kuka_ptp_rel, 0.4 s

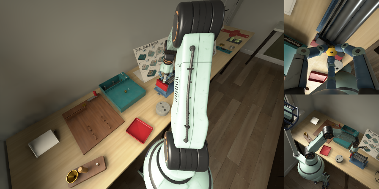R joints 47 29 99 4 49 125, 345 -375 147, -1 -1 -100, -100 -10 1, 21, tips 0 -19 145, 16 9 144, -17 8 145. Torso joints 313. Base. Camera 25 158 700, 46 -43 -78, -69 -73 0

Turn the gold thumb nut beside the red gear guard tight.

PTP_REL {A1 -0.03, A2 -0.13, A3 0.13, A4 0.12, A5 0.06, A6 35.65}
GRIP(25.8)
SET_thumb({thumb_x 0.0, thumb_y -14.6, thumb_z 6.2})
SET_index({index_x 20.7, index_y 10.2, index_z 10.6})
SET_middle({middle_x -19.8, middle_y 9.8, middle_z 10.5})
